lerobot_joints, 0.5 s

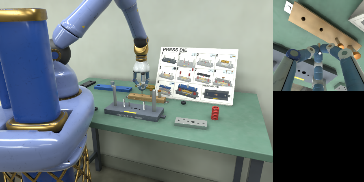R joints 75 39 32 111 -33 39 87, 336 -331 79, -1 0 -100, -34 -94 0, 2, tips 0 -7 147, 10 6 147, -7 4 146. Torso joints 584. Base. Camera -790 -335 469, 94 3 -34, 2 -100 -3
{"j1.pos": 75.3, "j2.pos": 39.4, "j3.pos": 32.0, "j4.pos": 111.3, "j5.pos": -33.1, "j6.pos": 39.2, "j7.pos": 87.0, "grip.pos": 1, "thumb_x.pos": 0.0, "thumb_y.pos": -7.2, "thumb_z.pos": 146.6, "index_x.pos": 9.8, "index_y.pos": 5.8, "index_z.pos": 146.6, "middle_x.pos": -7.4, "middle_y.pos": 4.0, "middle_z.pos": 146.4, "t1.pos": 583.8, "forward.pos": 0.0, "left.pos": 0.0, "turn_left.pos": 0.0}

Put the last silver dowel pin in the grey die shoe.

{"j1.pos": 92.9, "j2.pos": 29.5, "j3.pos": 32.9, "j4.pos": 127.3, "j5.pos": -31.8, "j6.pos": 32.2, "j7.pos": 74.5, "grip.pos": 0, "thumb_x.pos": 0.0, "thumb_y.pos": 5.6, "thumb_z.pos": 139.5, "index_x.pos": -7.7, "index_y.pos": -4.0, "index_z.pos": 135.3, "middle_x.pos": 8.6, "middle_y.pos": -4.9, "middle_z.pos": 135.7, "t1.pos": 583.7, "forward.pos": 0.0, "left.pos": 0.0, "turn_left.pos": 0.0}
